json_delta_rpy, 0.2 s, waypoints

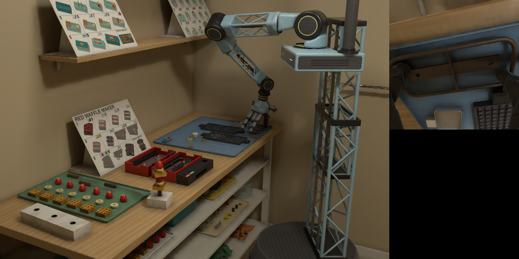R 229 -418 29, 10 -8 -99, 68 74 1, 131, tips 0 -79 177, 30 125 157, 0 76 179, -30 124 157. Camera 612 2224 825, 0 -96 -29, -100 0 0

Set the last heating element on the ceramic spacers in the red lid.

{"arm": {"position": {"x": 1.1, "y": 0.9, "z": 17.4}, "rotation": {"roll": 0.3, "pitch": -0.1, "yaw": -0.4}, "grip": 1.00, "thumb": {"thumb_x": 0.0, "thumb_y": -16.8, "thumb_z": -5.9}, "index": {"index_x": 0.0, "index_y": 0.6, "index_z": 0.4}, "middle": {"middle_x": 0.0, "middle_y": 34.6, "middle_z": -14.3}, "ring": {"ring_x": 0.0, "ring_y": -0.6, "ring_z": -0.3}}}
